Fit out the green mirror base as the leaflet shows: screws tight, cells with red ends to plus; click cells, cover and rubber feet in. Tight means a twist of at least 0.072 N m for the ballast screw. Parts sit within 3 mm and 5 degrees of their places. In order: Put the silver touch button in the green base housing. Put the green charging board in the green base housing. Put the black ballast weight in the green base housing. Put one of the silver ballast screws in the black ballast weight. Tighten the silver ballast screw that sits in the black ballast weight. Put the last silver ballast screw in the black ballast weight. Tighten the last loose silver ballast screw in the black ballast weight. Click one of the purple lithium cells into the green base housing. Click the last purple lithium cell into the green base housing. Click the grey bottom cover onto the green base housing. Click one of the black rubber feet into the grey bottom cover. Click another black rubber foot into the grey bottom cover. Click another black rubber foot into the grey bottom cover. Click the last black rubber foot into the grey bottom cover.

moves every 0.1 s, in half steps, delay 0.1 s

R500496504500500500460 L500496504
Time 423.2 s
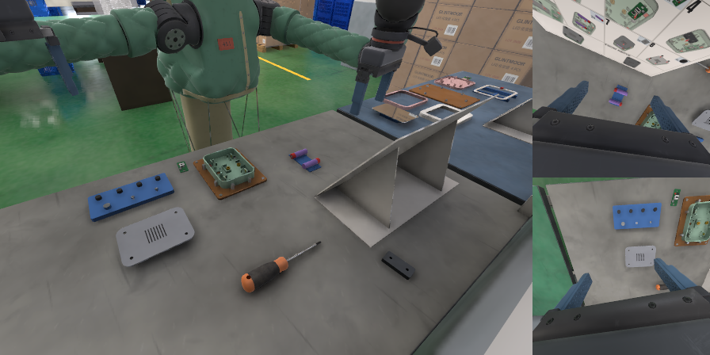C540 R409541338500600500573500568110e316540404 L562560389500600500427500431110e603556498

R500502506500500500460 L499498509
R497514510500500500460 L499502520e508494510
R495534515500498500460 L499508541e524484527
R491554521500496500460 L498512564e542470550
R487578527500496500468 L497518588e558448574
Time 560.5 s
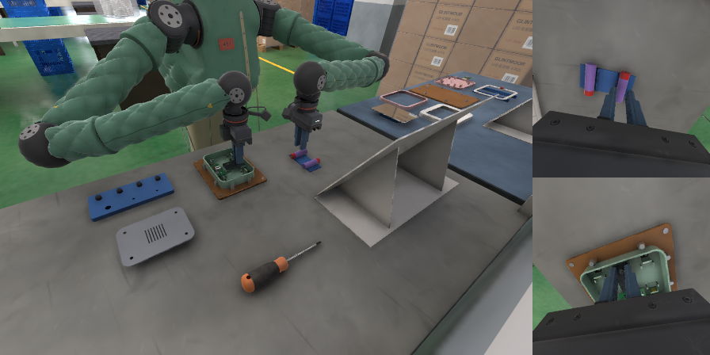C540 R481611401500600500545500411013e361588385 L530609418500600500445500584017e612569513

R501496502500494500500
R501492502500464500500
R501488502500434500500
R500488504500418500500
R500492504500416500500
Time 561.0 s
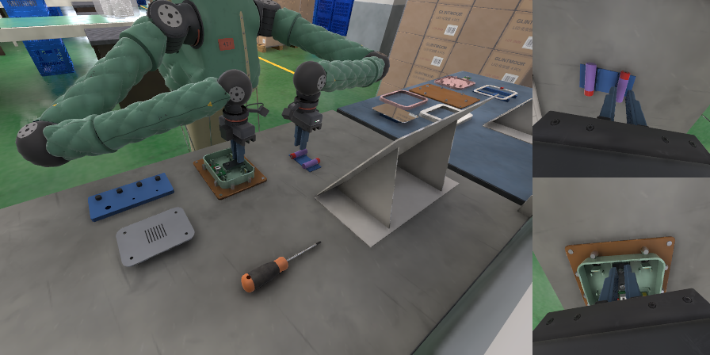C540 R481610400500600500571500430013e361586384 L530609418500600500445500584017e612569513

R499494503500406500500
R501496502500402500500
R501496502500398500500
R501496502500398500500
R499496503500396500500
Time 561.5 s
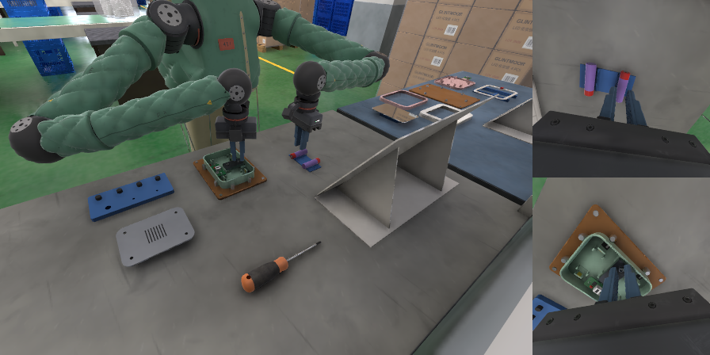C540 R481610401500600500599500513013e360583383 L530609418500600500445500584017e612569513

R499496503500400500500
R499496503500400500500
R501496502500398500500
R501496502500396500500
R501498504500398500500
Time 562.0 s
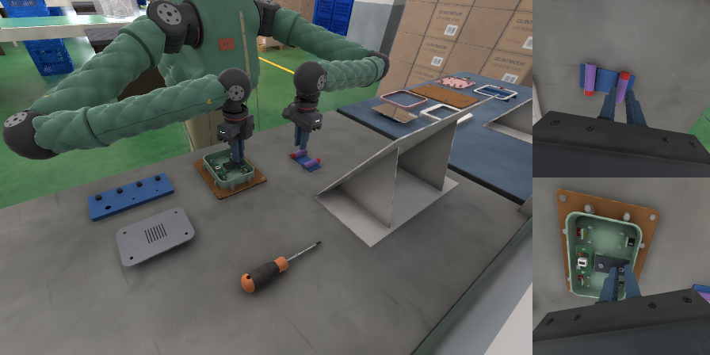C540 R481609400500600500548500588013e359579382 L530609418500600500445500584017e612569513

R500498504500396500500e500488496
R499496503498396501500
R499498503498394501500
R501502502500390500500
R501504502500390500500
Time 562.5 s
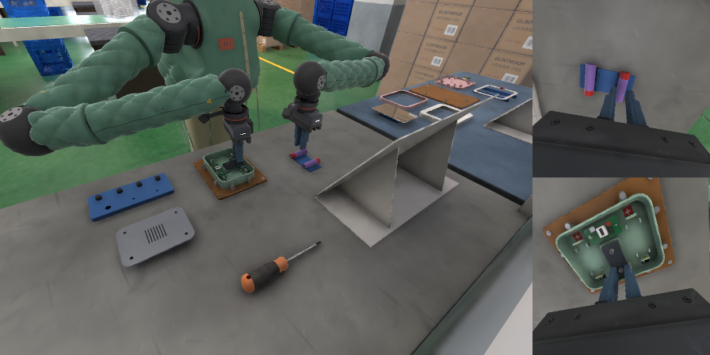C540 R481610401500600500453500588013e359576381 L530609418500600500445500584017e612569513

R499504503500396500500
R499502503500434500500
R501498502500476500500
R501498504
hold
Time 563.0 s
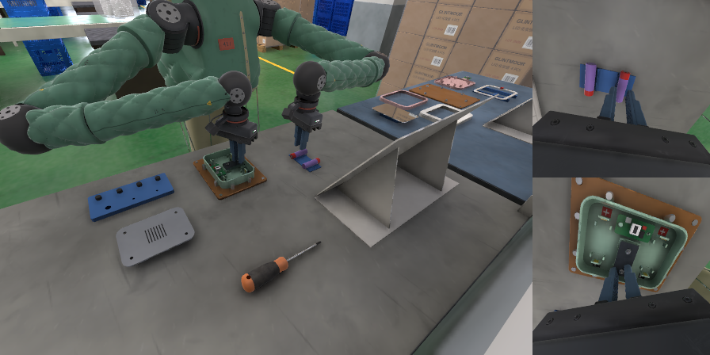C540 R481611400500600500411500546013e358574381 L530609418500600500445500584017e612569513

hold
R499496503
hold
R497496503
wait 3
R501498502500512500488
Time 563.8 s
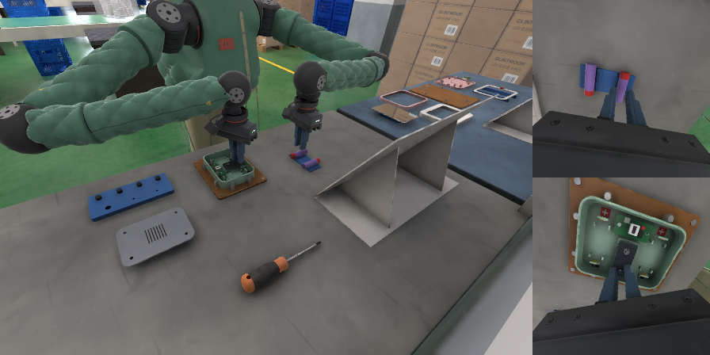C540 R481611401500600500411500546013e358574381 L530609418500600500445500584017e612569513

R501496502500532500500
R501496502500564500500
R499496503500592500500
R499496503498606501500
R499496503498608501500
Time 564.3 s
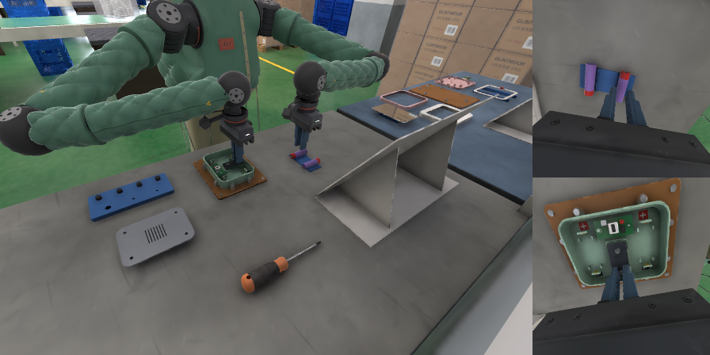C540 R481611401500600500449500586007e358576381 L530609418500600500445500584017e612569513

R501498502500608500500e504510500
R501498502500608500500
R501498502500608500500
R501498502500608500500
R501498502500608500500
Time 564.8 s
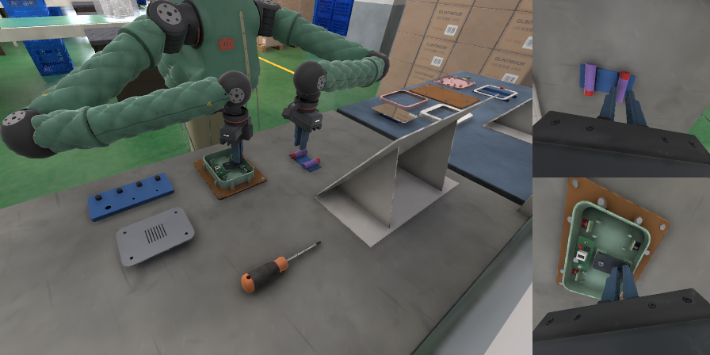C540 R481611401500600500545500589007e359578382 L530609418500600500445500584017e612569513

R499498503500608500500
R499498503499610498500
R499498503498608501500
R499498503500606500500
R501498502500608500500
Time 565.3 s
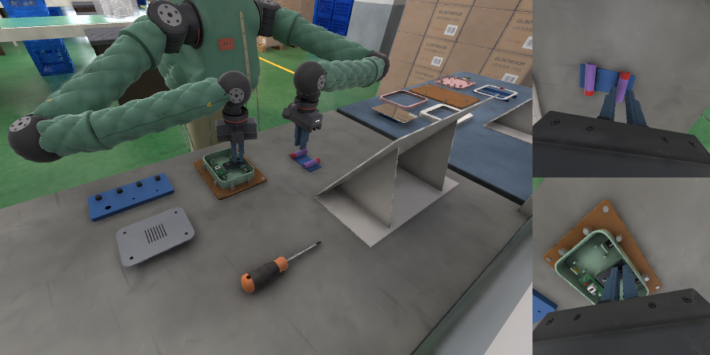C540 R481611401500600500600500509007e359582383 L530609418500600500445500584017e612569513

R499498503500610500500
R499498503500610500500
R499498503498608501500
R499498503498600501500e508516503
R499498503500562500500
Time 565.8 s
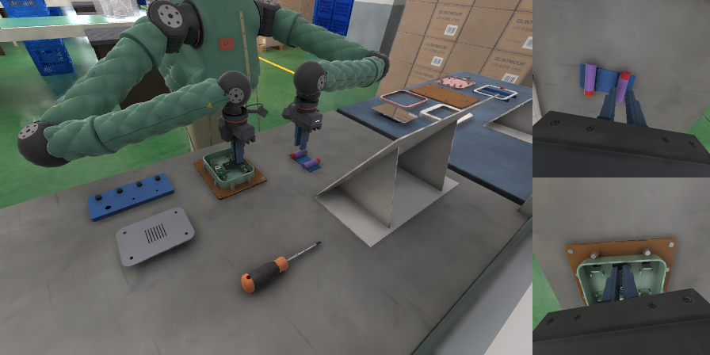C540 R481611401500600500561500421007e360587385 L530609418500600500445500584017e612569513

hold
R499498503500504500500
hold
hold
R499498503500498500515
R499498503500498500505
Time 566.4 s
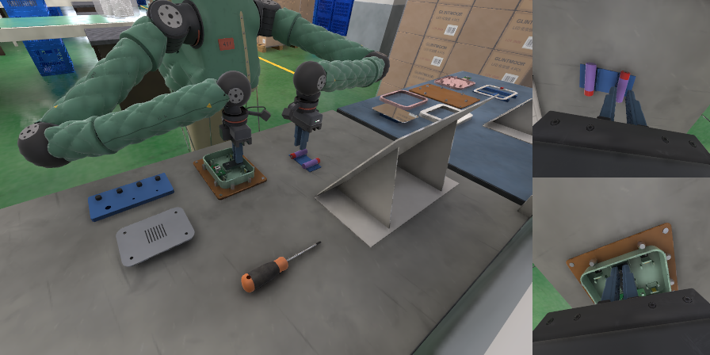C540 R481611401500600500544500410007e360588385 L530609418500600500445500584017e612569513

hold
hold
R501498502498494501500
R501492502498464501500
R501488504500432500500
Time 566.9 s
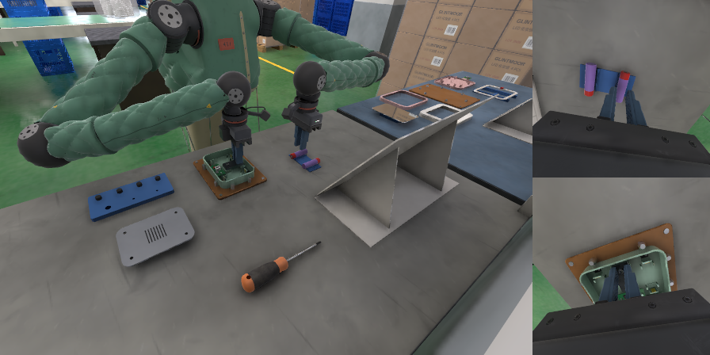C540 R481611401500600500549500413012e360588385 L530609418500600500445500584017e612569513

R499488503500420500500
R499490503500416500500
R499492503500408500500
R501496502500402500500
R501496502500396500500
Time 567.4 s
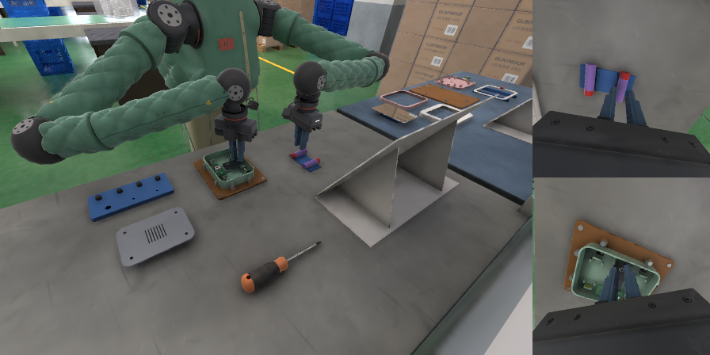C540 R480610401500600500596500474012e360584384 L530609418500600500445500584017e612569513

R501496504500396500500
R500498504498398501500
R499498503498400501500
R501496502500398500500
R501496502500396500500
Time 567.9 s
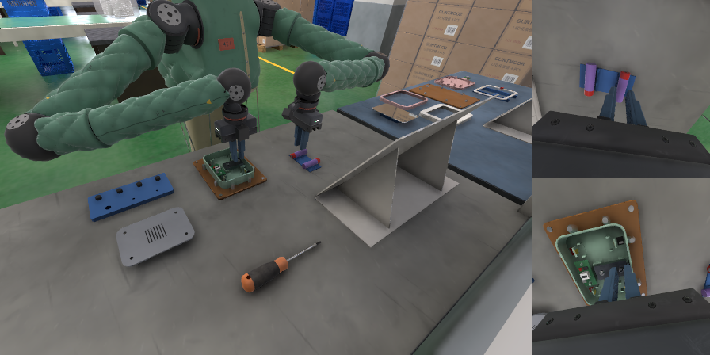C540 R481610401500600500576500564012e359581383 L530609418500600500445500584017e612569513

R501496502500400500500
R499496503500400500500
R499498503500396500500
R499498503500396500500
R501498502498392501500e504488494
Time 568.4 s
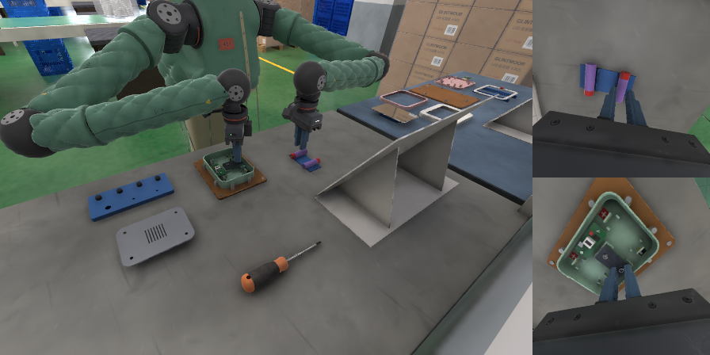C540 R481610401500600500492500600012e358577382 L530609418500600500445500584017e612569513

R501502504498390501500
R501504504500390500500
R499504503500398500500
R498502501500434500500
R499500503500476500500
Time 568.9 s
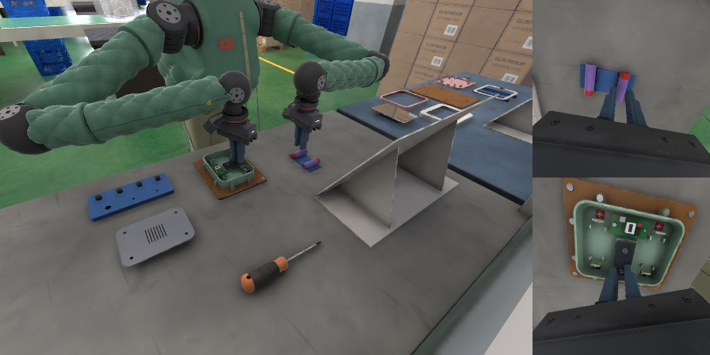C540 R481611401500600500413500550012e358574381 L530609418500600500445500584017e612569513

hold
hold
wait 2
R501496502500514500488
R501494502500532500500
R499496503500564500500
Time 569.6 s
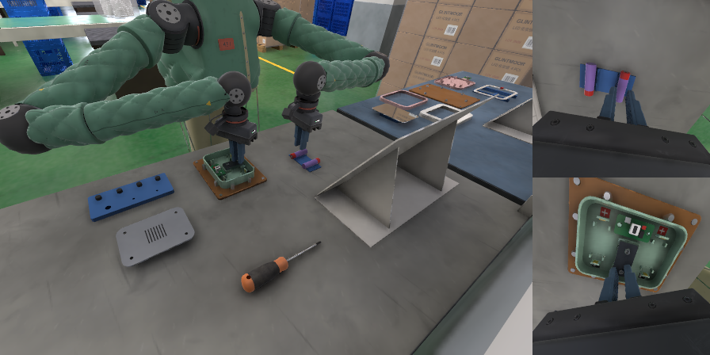C540 R481611401500600500413500549012e358574381 L530609418500600500445500584017e612569513

R500496504500592500500
R499496503500606500500
R501496502498610501500
R501496502498610501500
R501496502500610500500
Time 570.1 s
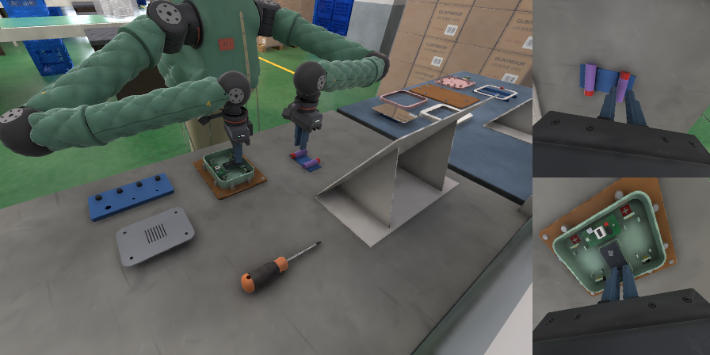C540 R481611401500600500476500597007e358577382 L530609418500600500445500584017e612569513

R499496503500608500500
R499496503500608500500e505510502
R501496502500608500500
R501496502500608500500
R499498503500610500500
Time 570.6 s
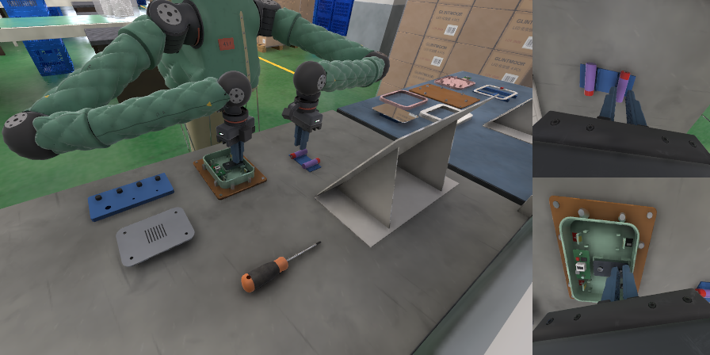C540 R481611401500600500569500572007e359580383 L530609418500600500445500584017e612569513

R499496503500610500500
R499496503498606501500
R499498503498608501500
R499498503500608500500
R499498503500610500500
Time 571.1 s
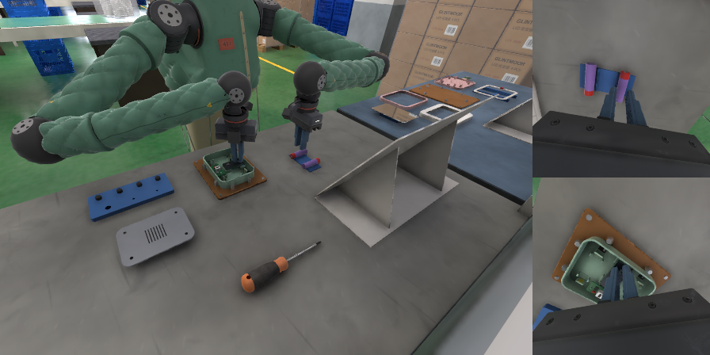C540 R481611401500600500598500479007e360584384 L530609418500600500445500584017e612569513

R499498503500610500500
R499498503500602500500
R499498503498562501500
hold
hold
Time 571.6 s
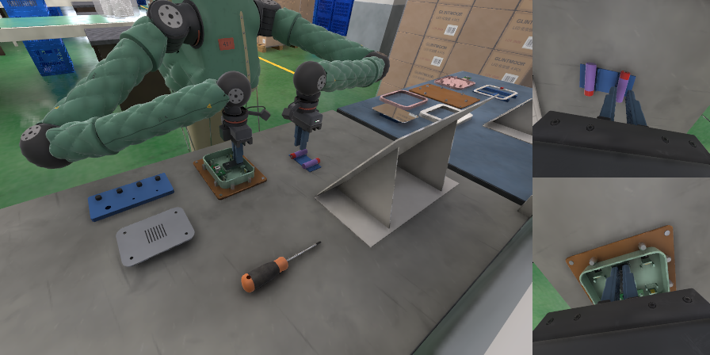C540 R481611401500600500546500411007e360589386 L530609418500600500445500584017e612569513

R499498503500500500500
hold
R499498503500498500515
R499498503501498502505
hold
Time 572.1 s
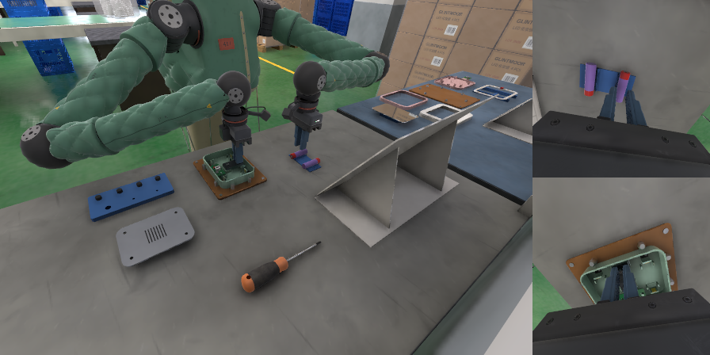C540 R481611401500600500545500411020e360589386 L530609418500600500445500584017e612569513

hold
R501494502500494500500
R501492502500464500500
R499488503497434499500
R500488504499420498500
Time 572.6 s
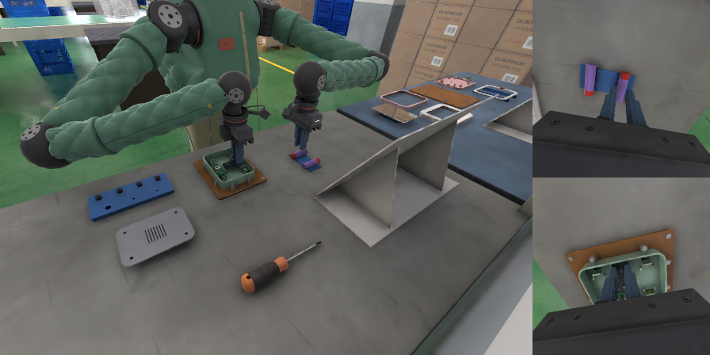C540 R481611401500600500555501416012e361589385 L530609418500600500445500584017e612569513

R501490504500414500500
R501492502500408500500e503482492
R499494503500402500500e500482494
R499496503500400500500
R501498502500398500500
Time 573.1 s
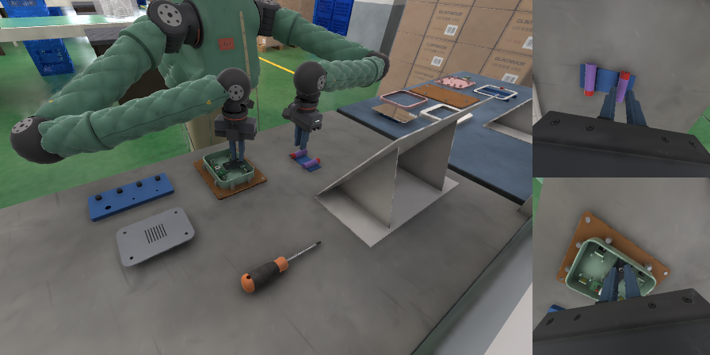C540 R481609401500600500600500493012e360583383 L530609418500600500445500584017e612569513

R501498502500400500500
R499496503500398500500
R499496503498398501500
R499496503498400501500
R501496502500398500500
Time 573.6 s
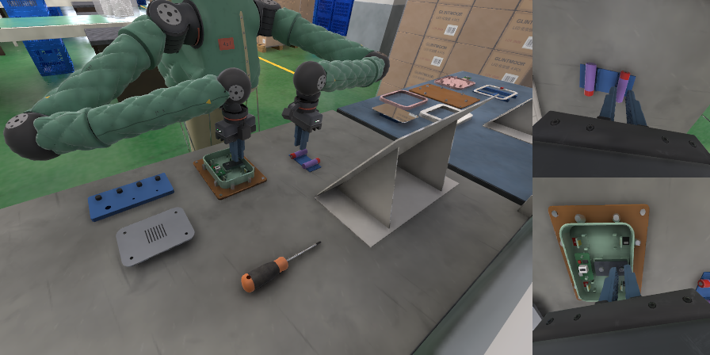C540 R481610401500600500563500577012e359580382 L530609418500600500445500584017e612569513

R501496502500396500500
R501498504500398500500
R500498504500398500500
R499498503500394500500
R501502502500390500500
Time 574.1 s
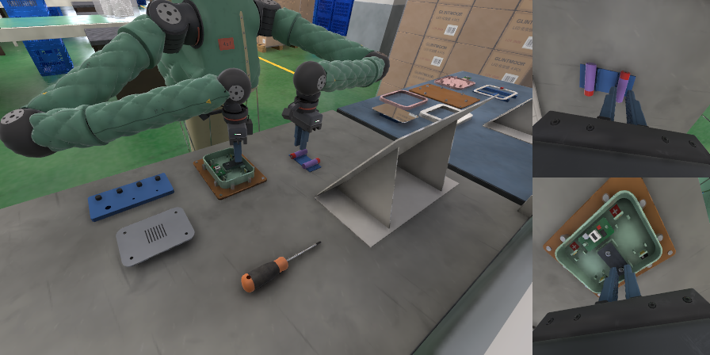C540 R481610401500600500473500596012e359577382 L530609418500600500445500584017e612569513

R501506502500388500500
R499506503500398500500e501490497
R499502503500434500500
hold
hold
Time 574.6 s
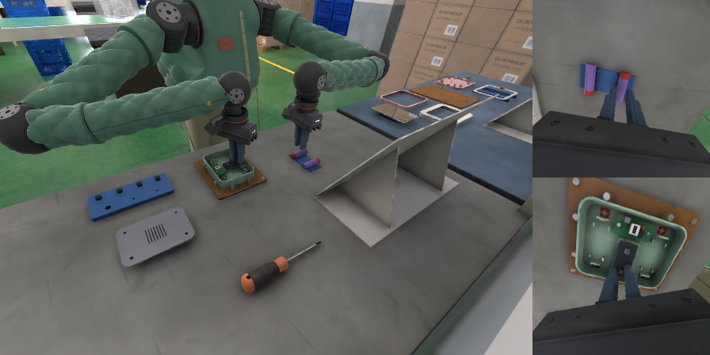C540 R481611401500600500411500546012e358574381 L530609418500600500445500584017e612569513

hold
R501498502498514501488
R501498502498532501500
R500496504500562500500
R499496503500592500500
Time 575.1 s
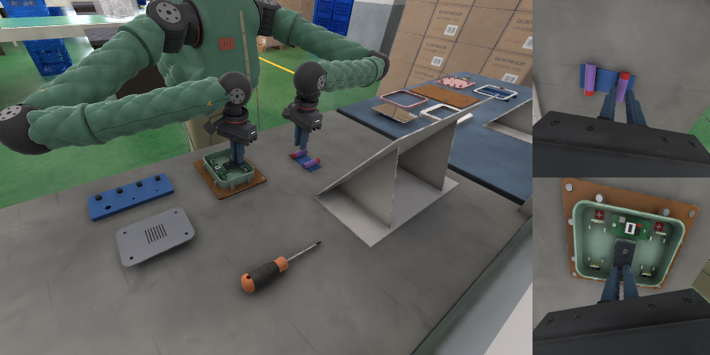C540 R481612401500600500420500561008e358575381 L530609418500600500445500584017e612569513

R501496502500606500500
R501496502500610500500
R499496503500608500500
R499496503500608500500
R499496503498608501500
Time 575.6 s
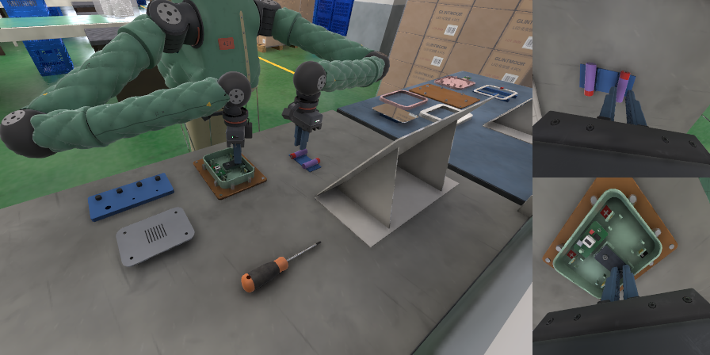C540 R481611401500600501506499600008e358578382 L530609418500600500445500584017e612569513

R501496502498610501500
R501496502500610500500
R499496503500610500500e505512502
R499496503500608500500
R499496503498606501500
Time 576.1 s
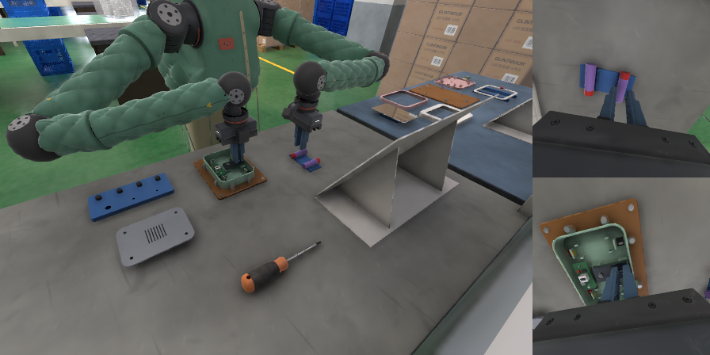C540 R481612401500600500588500547008e359581383 L530609418500600500445500584017e612569513

R499496503498608501500
R499496503500610500500
R499498503500608500500
R499498503500608500500
R499498503500610500500
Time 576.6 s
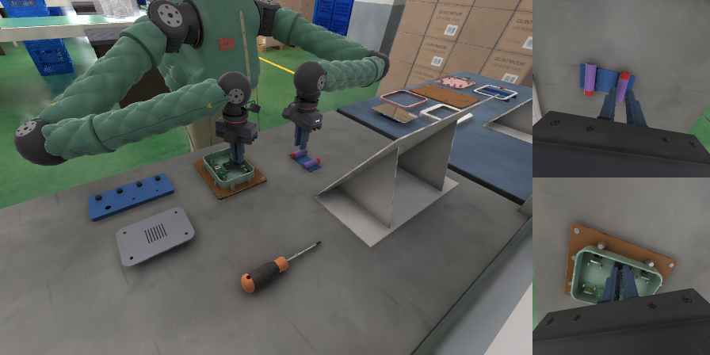C540 R481612401500600500587500450008e360586384 L530609418500600500445500584017e612569513

R499496503500600500500
R499496503498564501500
hold
hold
hold
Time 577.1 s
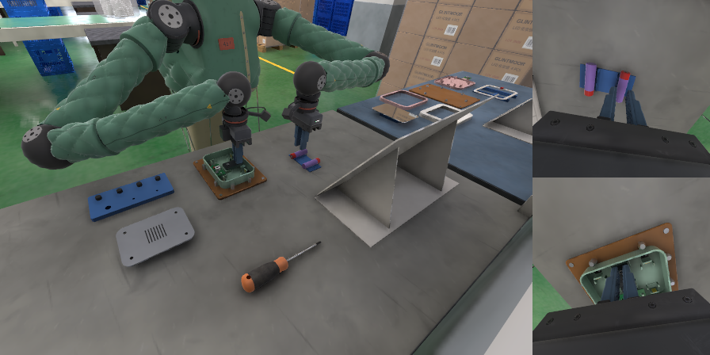C540 R481612401500600500544500410008e361590386 L530609418500600500445500584017e612569513

R499496503500500500515
R499496503500500500505
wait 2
R501496502500478500500
R501490502500446500500
R501488502498424501500
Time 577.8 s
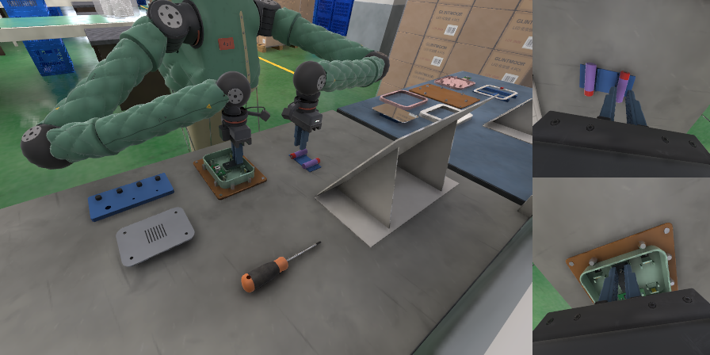C540 R480611401500600500549500413013e360589386 L530609418500600500445500584017e612569513

R501488504498414501500
R501490504500412500500
R499492503500404500500
R499496503500402500500
R499498503500400500500
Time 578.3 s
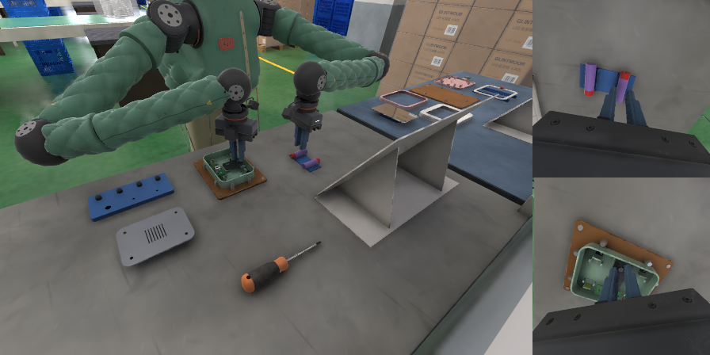C540 R481610401500600500597500475013e360585384 L530609418500600500445500584017e612569513

R501498502500396500500
R501496502500398500500
R501496502500396500500
R499496503498400501500
R499496503498398501500e501484493
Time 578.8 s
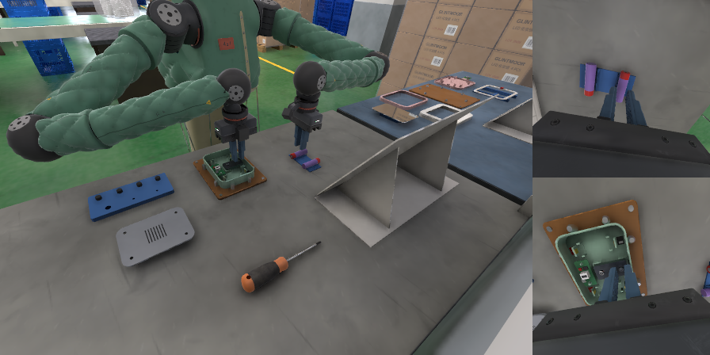C540 R481610401500600500577500564013e359581383 L530609418500600500445500584017e612569513

R499498503500398500500
R501496502500398500500
R501496504500396500500
R501498504500394500500
R499502503500392500500
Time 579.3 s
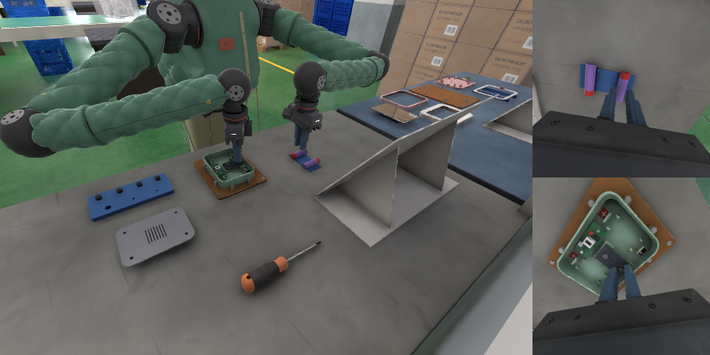C540 R481610401500600500492500600013e359577382 L530609418500600500445500584017e612569513

R499504503500390500500
R501506502498390501500
R501504502498412501500
R499500503500456500500
hold
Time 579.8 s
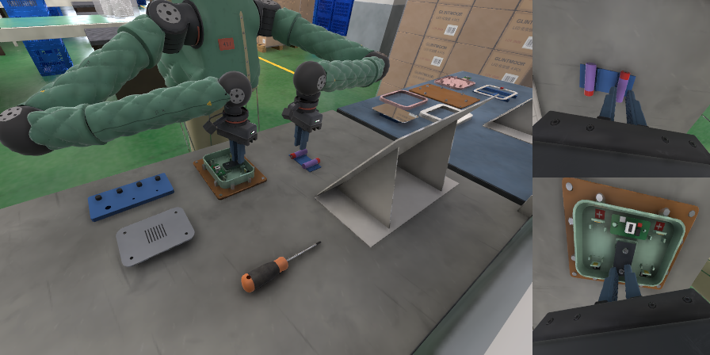C540 R481612401500600500414500550013e358575381 L530609418500600500445500584017e612569513

hold
hold
R501498502500514500487
R501496502500532500500
R501496502500564500500
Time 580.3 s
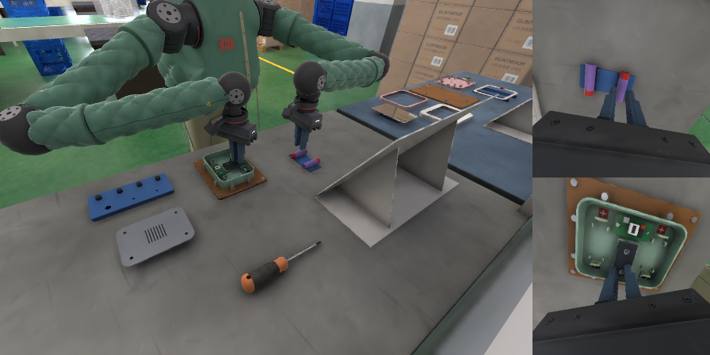C540 R481612401500600500415500552010e358575381 L530609418500600500445500584017e612569513

R500496504498592501500
R500496504498604501500
R501496502500610500500
R501496502500612500500e504508500
R499496503500608500500
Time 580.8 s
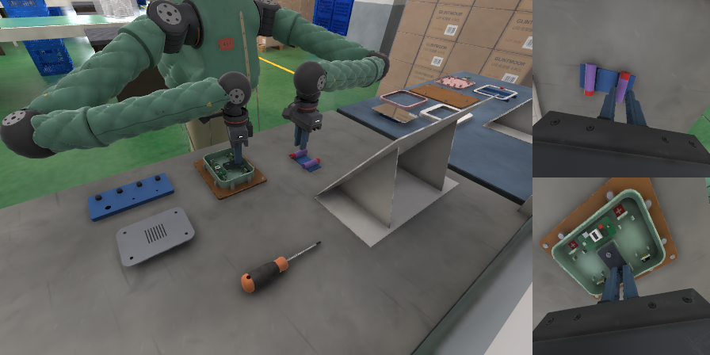C540 R481612401500600500486500599008e359578382 L530609418500600500445500584017e612569513

R499496503500608500500
R501498502500608500500
R501496502498610501500
R499496503498608501500
R499496503500608500500
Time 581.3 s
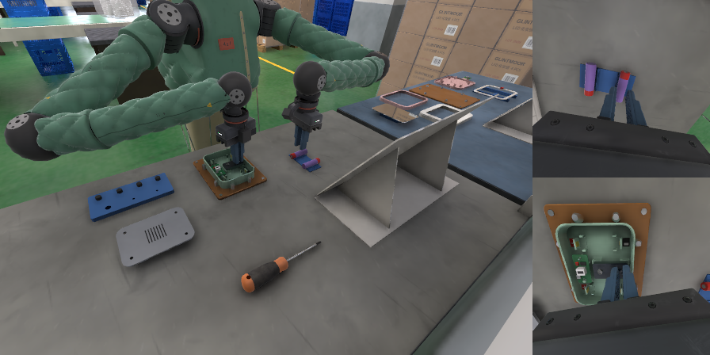C540 R481612401500600500577500564008e359581383 L530609418500600500445500584017e612569513

R499496503500608500500
R499496503498608501500
R499496503498610501500
R499496503500608500500
R499496503500608500500
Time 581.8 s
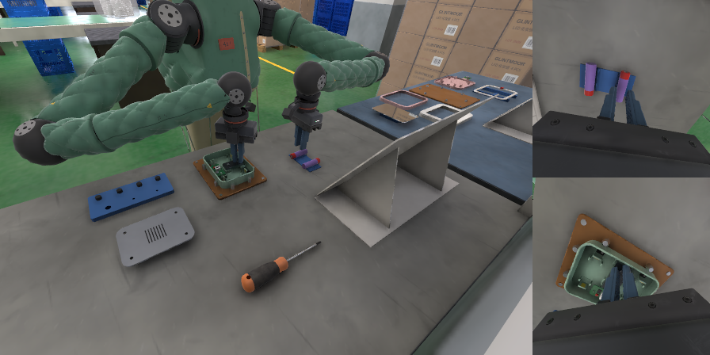C540 R481612401500600500595500468008e360585384 L530609418500600500445500584017e612569513

R499498503498608501500
R498496501498602501500
R499496503500564500500
hold
hold
